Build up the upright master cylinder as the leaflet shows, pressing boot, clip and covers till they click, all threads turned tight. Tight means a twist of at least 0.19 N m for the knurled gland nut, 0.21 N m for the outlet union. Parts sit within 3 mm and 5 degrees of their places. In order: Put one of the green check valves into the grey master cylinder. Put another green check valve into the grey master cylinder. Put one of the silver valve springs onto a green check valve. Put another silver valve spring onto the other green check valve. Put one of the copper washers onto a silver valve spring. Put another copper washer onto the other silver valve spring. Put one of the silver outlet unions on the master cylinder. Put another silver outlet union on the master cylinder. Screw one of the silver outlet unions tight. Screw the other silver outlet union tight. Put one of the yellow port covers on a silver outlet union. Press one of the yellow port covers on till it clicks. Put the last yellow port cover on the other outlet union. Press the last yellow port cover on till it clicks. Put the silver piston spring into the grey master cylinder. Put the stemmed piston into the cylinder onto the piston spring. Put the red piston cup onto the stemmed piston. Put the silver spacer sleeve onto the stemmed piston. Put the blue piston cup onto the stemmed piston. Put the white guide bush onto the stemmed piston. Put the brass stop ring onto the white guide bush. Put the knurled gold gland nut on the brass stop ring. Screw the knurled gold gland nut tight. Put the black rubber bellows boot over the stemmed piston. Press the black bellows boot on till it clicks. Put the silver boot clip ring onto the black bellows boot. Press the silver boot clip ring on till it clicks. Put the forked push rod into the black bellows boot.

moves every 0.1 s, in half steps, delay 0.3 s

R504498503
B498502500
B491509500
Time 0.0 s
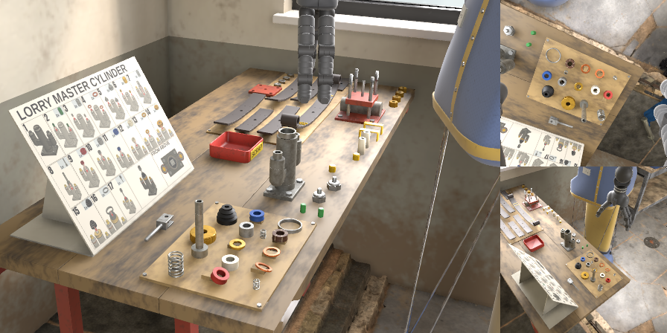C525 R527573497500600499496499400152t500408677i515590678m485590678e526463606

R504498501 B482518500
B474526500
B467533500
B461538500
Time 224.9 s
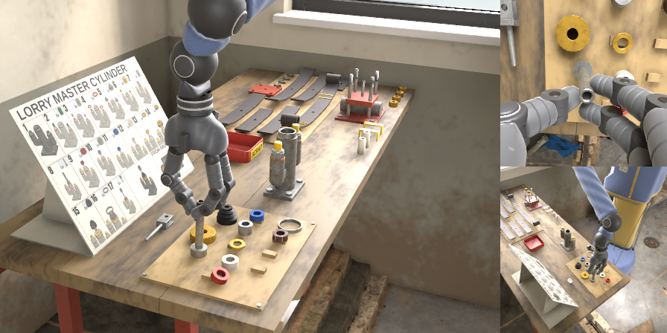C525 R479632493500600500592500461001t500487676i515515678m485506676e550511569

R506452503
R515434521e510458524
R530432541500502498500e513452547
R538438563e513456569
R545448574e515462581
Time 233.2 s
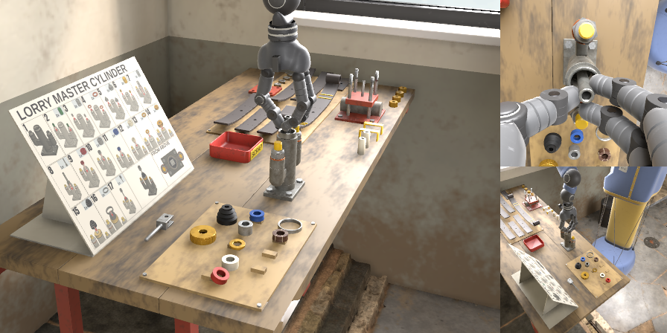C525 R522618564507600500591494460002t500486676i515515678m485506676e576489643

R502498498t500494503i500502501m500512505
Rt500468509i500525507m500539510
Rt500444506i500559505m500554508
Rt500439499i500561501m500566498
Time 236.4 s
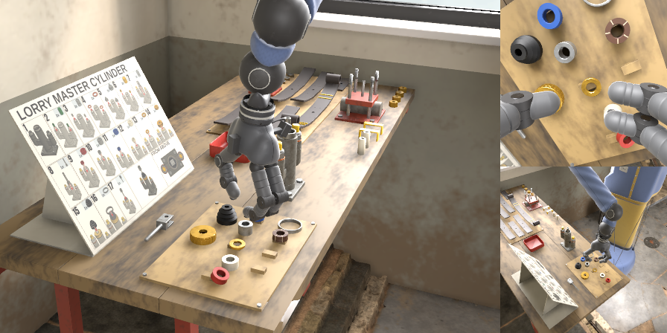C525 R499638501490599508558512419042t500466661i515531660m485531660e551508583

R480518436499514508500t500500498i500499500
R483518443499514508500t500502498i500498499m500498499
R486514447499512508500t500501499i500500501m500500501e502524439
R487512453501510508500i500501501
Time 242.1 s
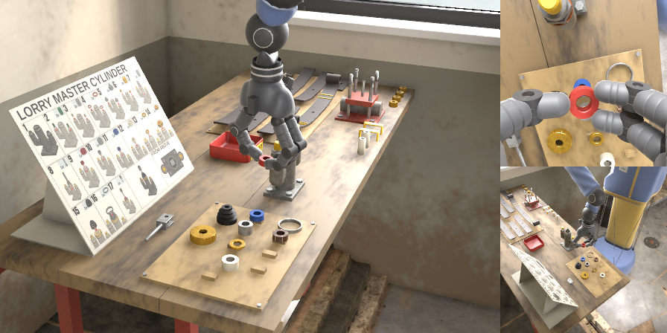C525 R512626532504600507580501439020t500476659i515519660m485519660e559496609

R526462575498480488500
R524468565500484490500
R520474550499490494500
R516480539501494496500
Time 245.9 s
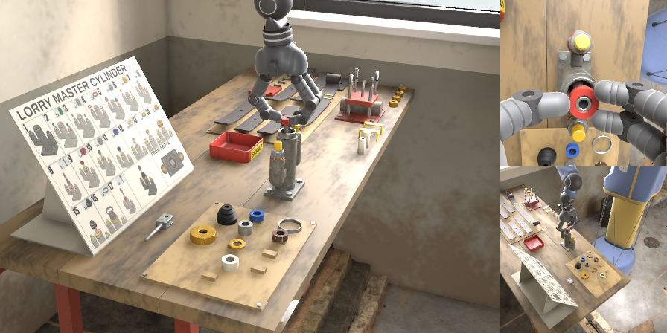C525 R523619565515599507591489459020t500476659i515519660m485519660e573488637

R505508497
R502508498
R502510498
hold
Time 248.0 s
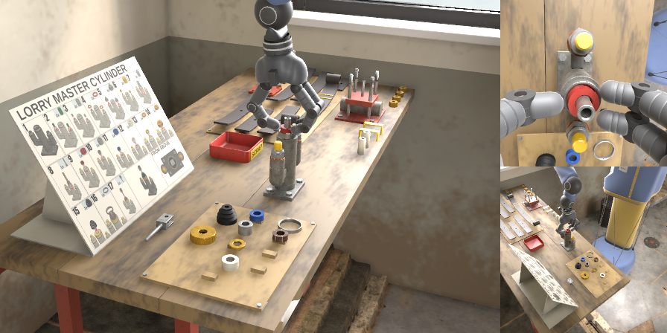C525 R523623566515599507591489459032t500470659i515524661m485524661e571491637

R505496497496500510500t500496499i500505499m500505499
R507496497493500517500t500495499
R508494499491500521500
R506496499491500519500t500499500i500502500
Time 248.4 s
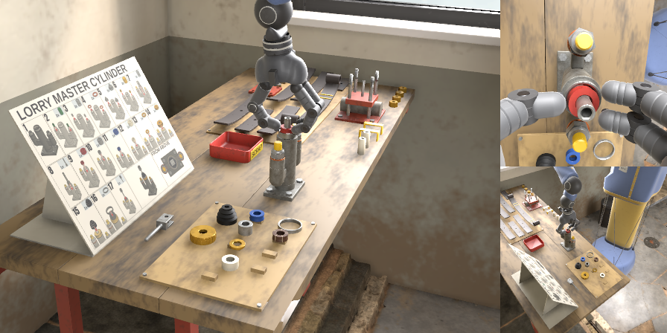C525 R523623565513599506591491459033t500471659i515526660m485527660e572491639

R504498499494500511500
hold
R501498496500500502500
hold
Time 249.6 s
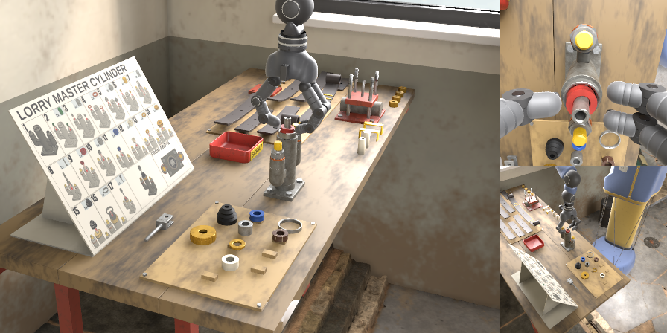C525 R524623565500600500591500459040t500468658i515530660m485531660e578492648

Rt500506500i500495500m500495500
hold
Ri500495500
Rt500503500i500495500m500495500
Ri500495500
Rt500502500i500495500m500495500
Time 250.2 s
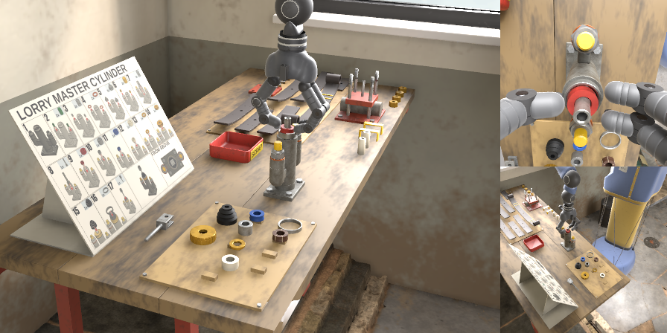C525 R524623566500600500591500459033t500472658i515527660m485527660e578492648

Rt500498500i500495500m500495500
Ri500495500m500495500
Ri500495500m500495500
Ri500495500m500499500
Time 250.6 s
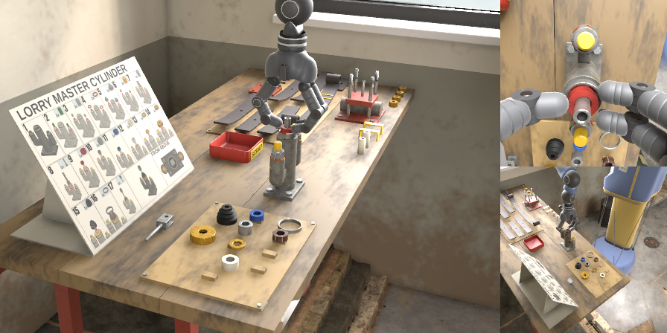C525 R524623566500600500591500459025t500475658i515521660m485522660e578492648

Ri500495500m500501500
Rt500503500i500500499m500499500
Rt500504499i500500499
hold
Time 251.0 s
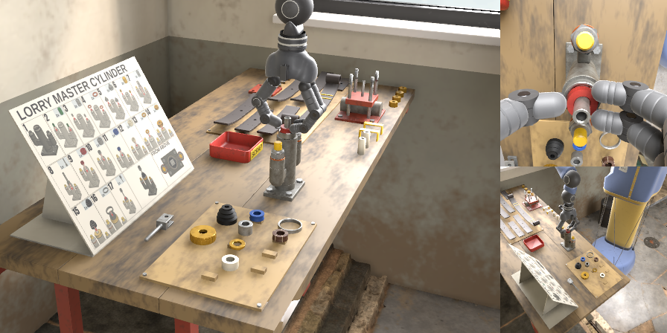C525 R524623566500600500591500459022t500472658i515516660m485518660e578492648

Rm500498499
Rt500501500
hold
hold
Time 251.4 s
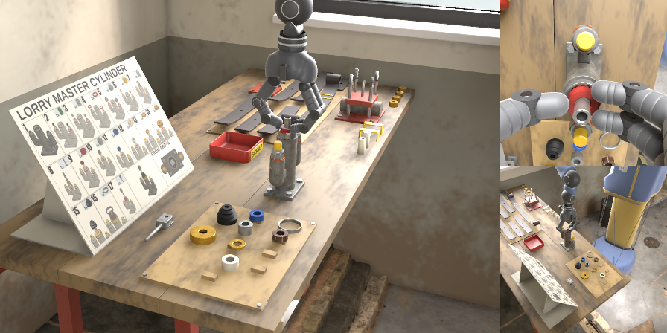C525 R524623566500600500591500459020t500475658i515516660m485519661e578492648

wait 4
R503498496
R503498494
hold
hold
hold
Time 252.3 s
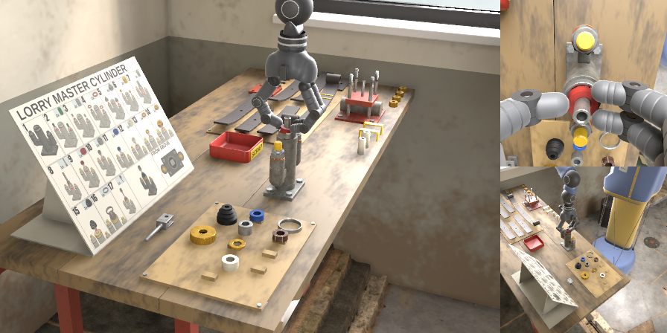C525 R524623566500600500591500459020t500475658i515516660m485519660e578492648

R501494496
R501492496e499494494
R503490496e501492496
R503488496e500498498
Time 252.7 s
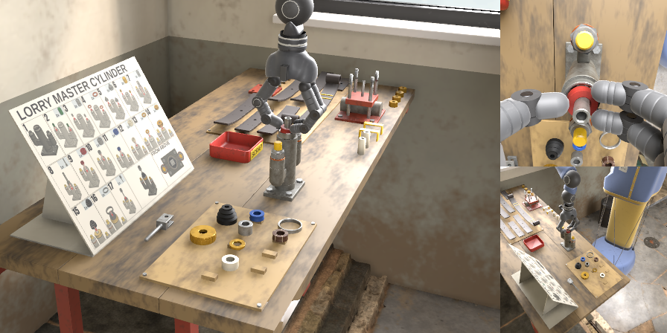C525 R524623565500600500591500459020t500475658i515516660m485519660e578492648

R501494496
R500500498t500503499i500498500m500497499
R502504498
R502506498
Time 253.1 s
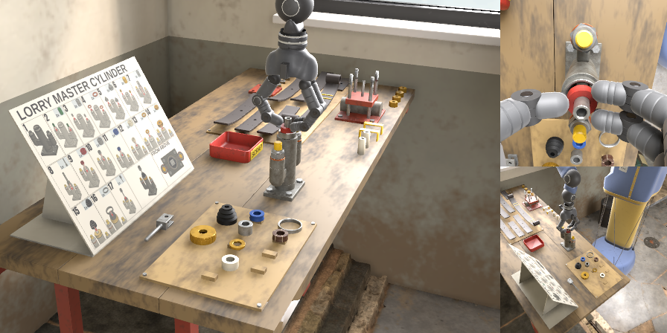C525 R524622565500600500591500459020t500475659i515516660m485518660e578490648

hold
hold
hold
Rt500501500i500499500m500499500
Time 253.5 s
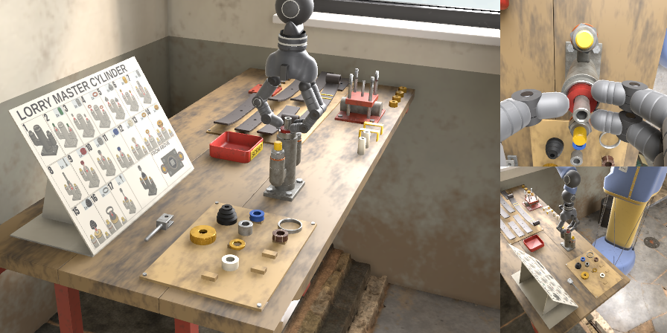C525 R524623565500600500591500459019t500475659i515516661m485518660e578491648

Rt500500499i500501500m500499500
Rt500498500i500502500m500502500
Rt500497500i500503500m500503500
Rt500495500i500504500m500505500
Ri500509500m500507500
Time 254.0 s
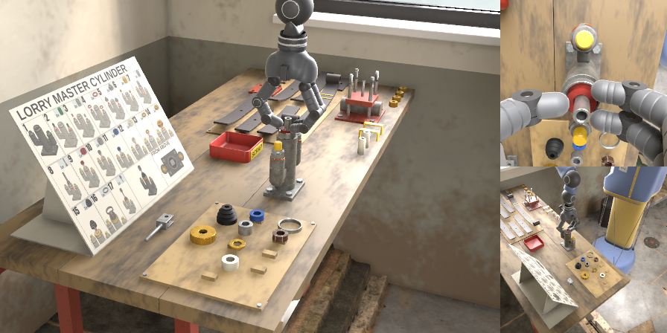C525 R524623565500600500591500459020t500475659i515516661m485518660e578491648

Rt500499500m500506500
Rt500501500
Ri500502499
Rt500501500
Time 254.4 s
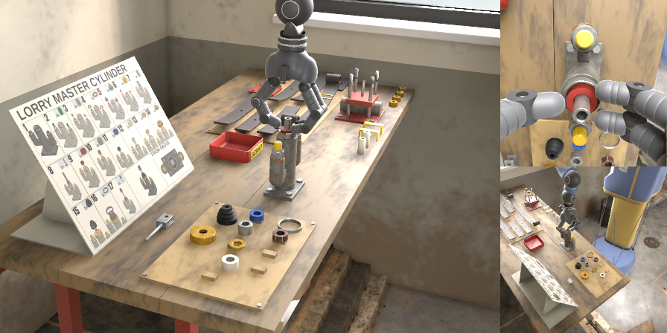C525 R524623565500600500591500459029t500470658i515521661m485523660e578491648

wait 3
R500498498t500496500i500504500m500504500
hold
R500498498t500497500
hold
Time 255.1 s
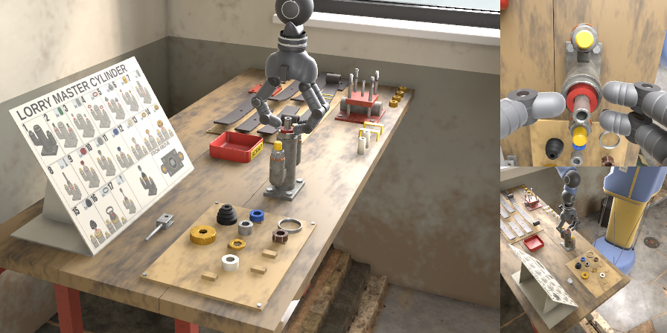C525 R524623565500600500591500459032t500471658i515526660m485527660e578491648

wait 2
Rt500507500i500495500m500495500
hold
Ri500495500m500495500
Ri500495500m500495500
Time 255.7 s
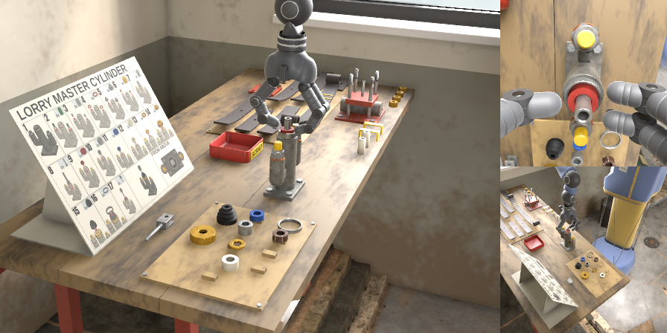C525 R523623565500600500591500459039t500468658i515530660m485530660e577492648

Rt500501500i500495500m500495500
Rt500502500i500495500m500495500
Rt500503500i500495500m500495500
Rt500503500i500495500m500495500
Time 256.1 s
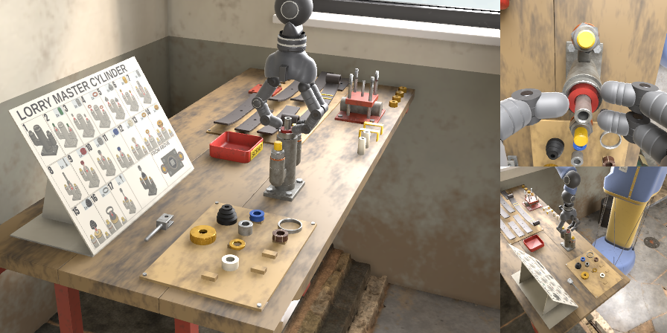C525 R523623565500600500591500459026t500475658i515524660m485524660e577492648

Rt500504500i500495500m500495500
Rt500504500i500495500m500495500
Rt500504500i500495500m500495500
Rt500504500i500495500m500495500
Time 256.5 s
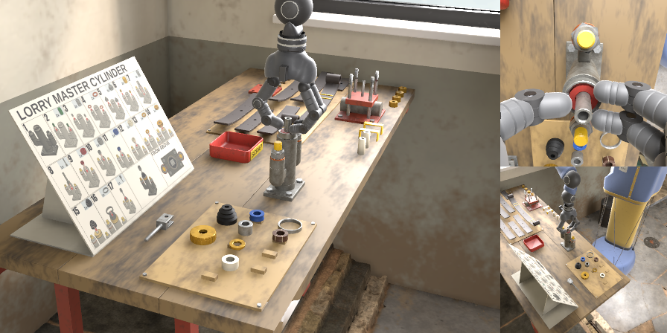C525 R523623565500600500591500459017t500478659i515518660m485518660e577492648

Rt500504500i500495500m500495500
Rt500499500i500495500m500495500
Rt500500499i500500499m500500499
Rt500501499i500501500m500500499
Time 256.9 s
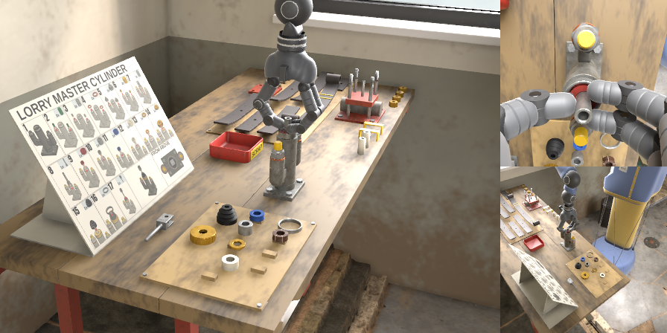C525 R523623565500600500591500459006t500483659i515511660m485511660e577492648

Ri500501500
Rt500503499i500499500m500499500
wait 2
R503494496
R503492496
R502490498m500498500
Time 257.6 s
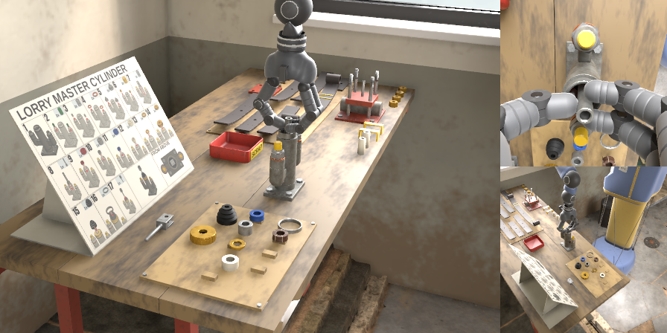C525 R523623565500600500591500459004t500484658i515509659m485510660e577492648

R502488498
Ri500499500
R502498498
R502502498t500502500m500499499
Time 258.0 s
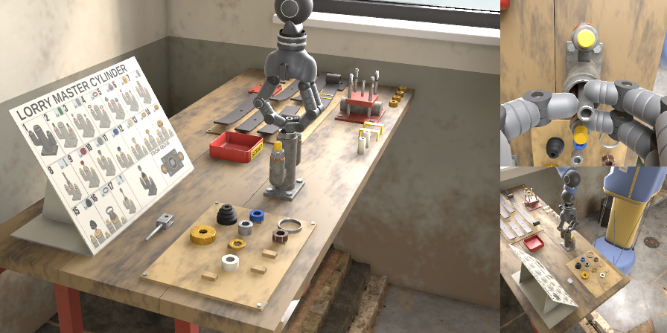C525 R523622565500600500591500459003t500484658i515509660m485510660e578491648

R502504498
R502504498
hold
R502498498
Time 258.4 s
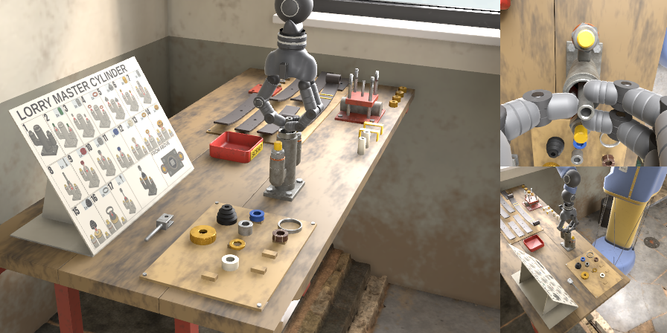C525 R523622565500600500591500459002t500484658i515509660m485509660e578491648

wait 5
Rt500502499
Rt500500499i500502500m500502500
Rt500494500i500509501m500509501
Rt500488502i500516501m500516501
Rt500489501i500515500m500515500
hold
hold
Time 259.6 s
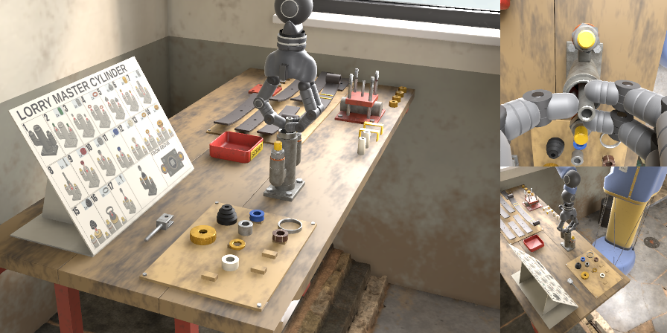C525 R523623565500600500591500459006t500483658i515511660m485511660e578491648

Rt500499499
hold
hold
hold
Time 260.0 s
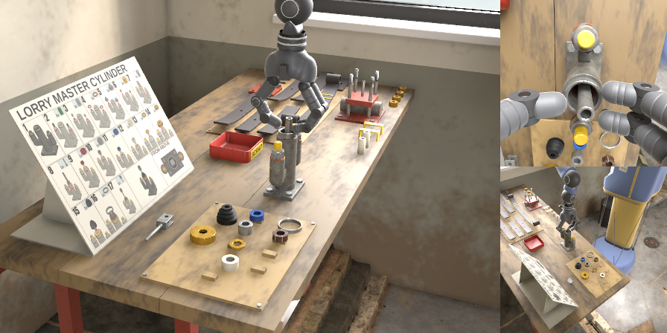C525 R524623565500600500591500459031t500472659i515526660m485526660e578491648

hold
Rt500499501i500501501m500501501
Rt500490510i500510509m500510509
Rt500469520i500532519m500532519
Rt500451518i500548518m500548518
Rt500454508i500551507m500551507
hold
Rt500483497i500516497m500516497
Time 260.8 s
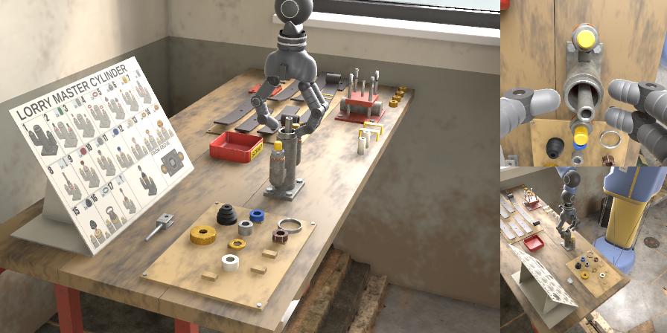C525 R523623565500600500591500459057t500460670i515539671m485539671e578491648

hold
hold
R498500488t500506499i500494500m500494500
R492504476t500512500i500488500m500488500
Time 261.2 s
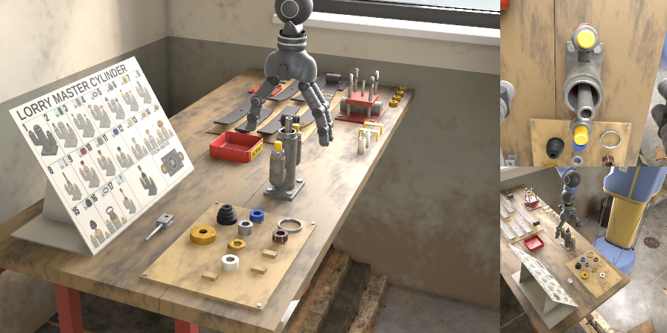C525 R523623565500600500591500459152t500413678i515589678m485589678e578491648

R489510468500498500500t500511500i500489500m500488500
R488512464t500509499i500489499m500489499
R486512461500498500500t500507500i500489500m500489500
R484510461500498500500t500506500i500489500m500488500
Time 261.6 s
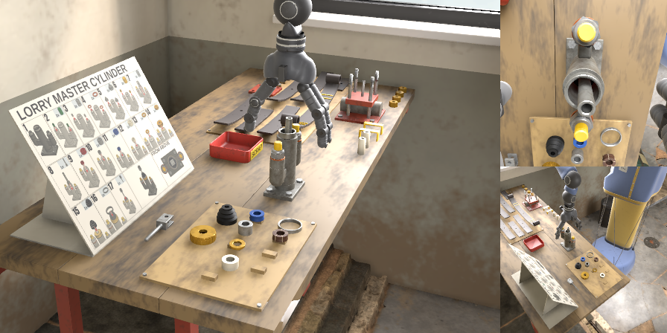C525 R522623563500600500591500459146t500415677i515583679m485583678e576492646

R484512459500496500500t500506500i500488500m500488500
R485514457t500507500i500489500m500488500
R485514457500498502500t500508500i500488500m500488500e476508458
R482514459500498502500t500508499i500488500m500488500e476510458
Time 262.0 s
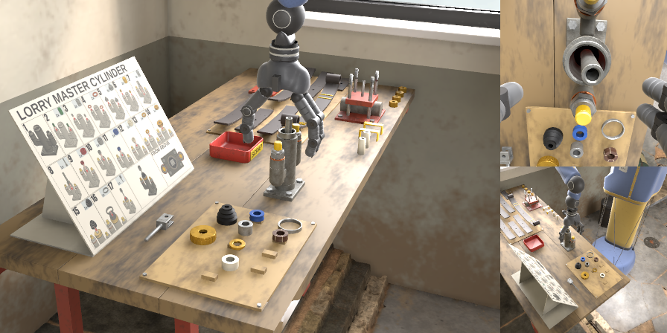C525 R519626556501600500592499461121t500426677i515569678m485568678e571494639

R483514457t500509500i500488500m500488500
R485514457500498500500t500509500i500488500m500488500
R484512459500496500500t500510500i500488500m500488500
R485512457t500510500i500488500m500488500
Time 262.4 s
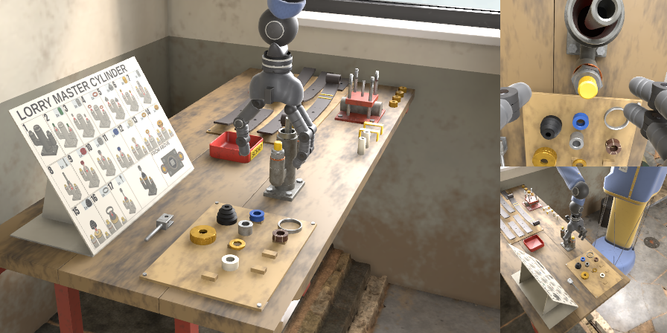C525 R515630547500600500593500462097t500435677i515555678m485554678e566496630

R485514457500498502500t500509500i500488500m500488500
R483514457500498502500t500512500i500488500m500488500
R483514457t500512500i500495500m500495500
R483514457500498502500t500512500i500495500m500495500
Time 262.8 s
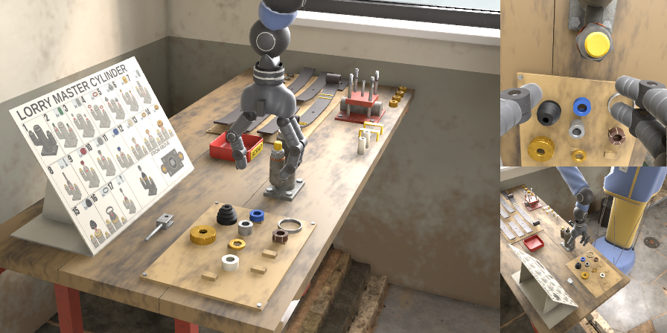C525 R511633538501600500593499464071t500447677i515540678m485539678e561499622

R484514459t500512500i500496500m500497500e483514453
R485512457500498500500t500505500i500499500m500499500e485514455
R486512459500496500500t500502499i500496499m500497499e485518457
R486512463t500504500i500499500m500499500
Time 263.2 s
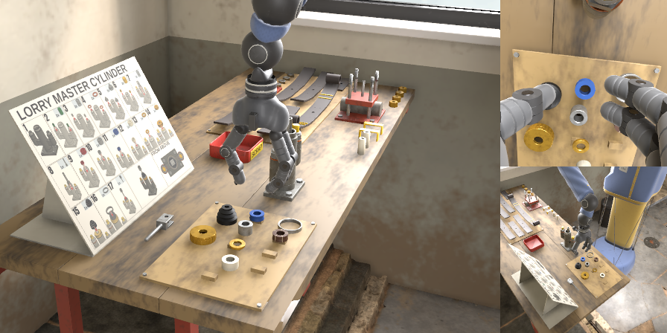C525 R507637530500600500594500466047t500461677i515530678m485529678e557503613

R487510468t500503500i500498500m500499500
R489510468500498502500t500503500i500499500m500499500
R490508472t500503500i500499500m500500501
R490506474i500498500m500498500
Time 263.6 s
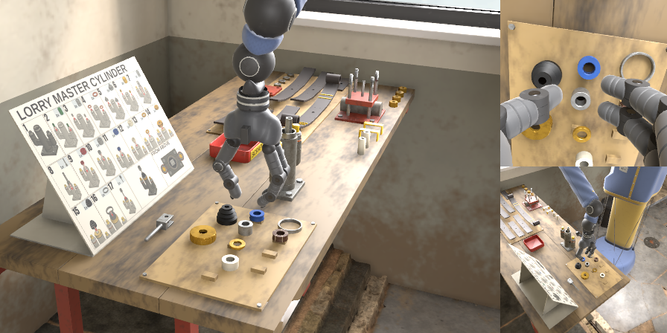C525 R503640521501600500595499468037t500467676i515527678m485526678e554505604

R492506476i500501500m500501500
R491506478500498500500i500501500
R495504481m500501500
R497502483
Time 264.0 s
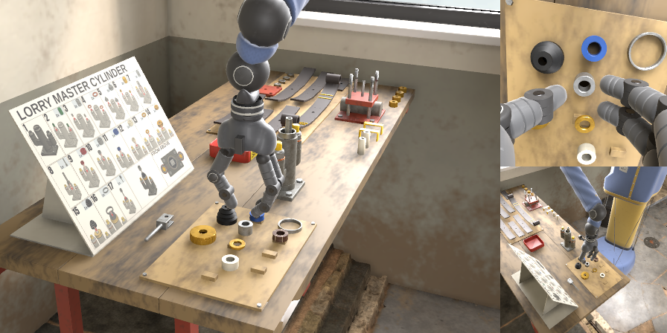C525 R500643515500600500595500468032t500471677i515526678m485526678e553508598

hold
hold
R502498498
hold
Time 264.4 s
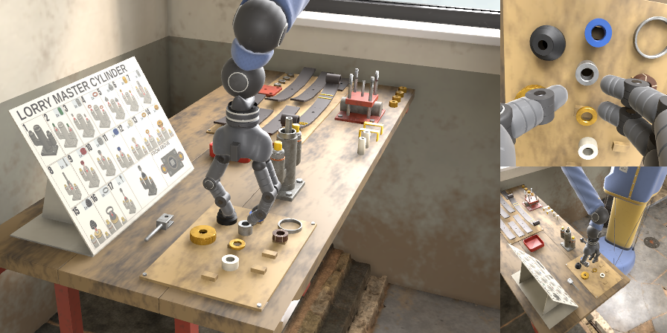C525 R499644512500600500595500469032t500472677i515526678m485527678e552510594

R502500500
R507512507500498500500
R510524516500496500500
R509530518500494500500
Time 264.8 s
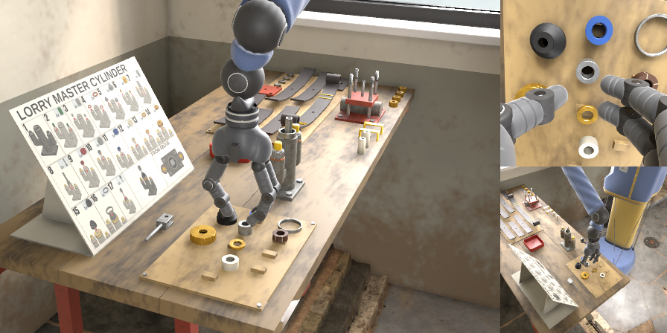C525 R498644511500600500595500469032t500472677i515526678m485527678e552510594

R506528513500494502500
R505524507e496514497
R506518503500498500500
R504510499
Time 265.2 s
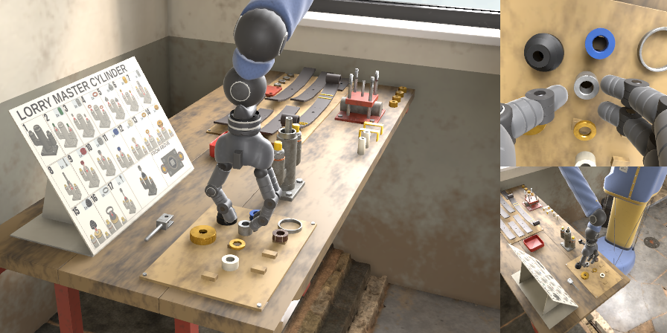C525 R500650515500600500596500472032t500472677i515527678m485527678e551512596

hold
hold
hold
Rt500505500i500495500m500495500
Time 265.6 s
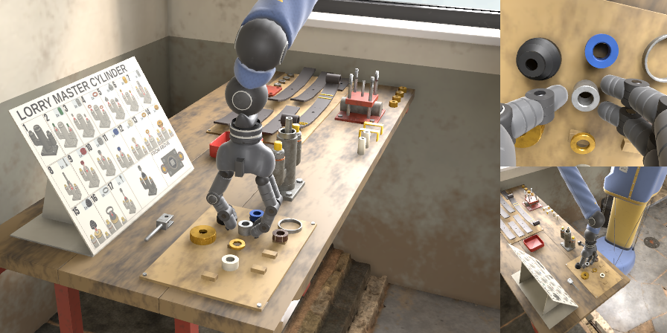C525 R500653515500600500596500474032t500472677i515527678m485527678e551514596

hold
Rt500505500i500495500m500495500
Rt500505500i500495500m500495500
Rt500505500i500495500m500495500
Rt500501500i500499500m500499500
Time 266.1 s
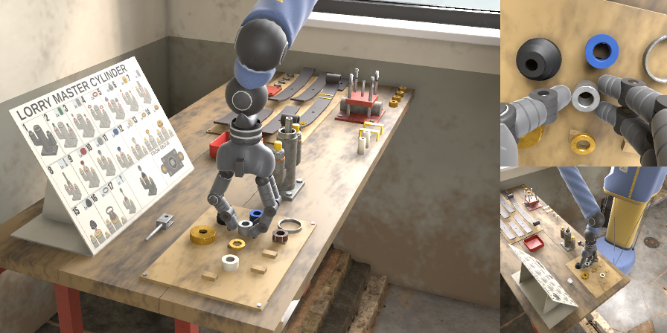C525 R500653516500600500596500474024t500476677i515523678m485523678e551514597

Rt500503499i500498499m500498499
Rt500505497i500497498m500497498
hold
Rt500506498i500495499m500495499
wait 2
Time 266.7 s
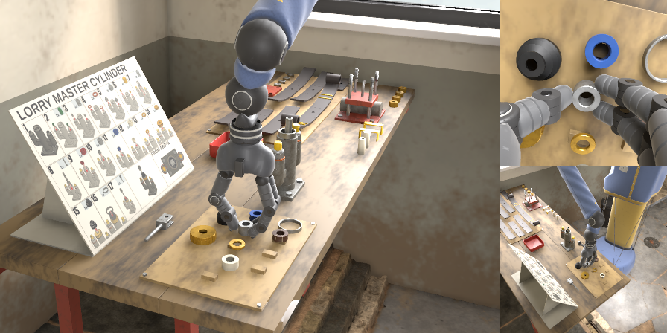C525 R500653516500600500596500474020t500478677i515520678m485520678e551514597

hold
hold
R500472498
R500446498502502500500
R502418498502504500500
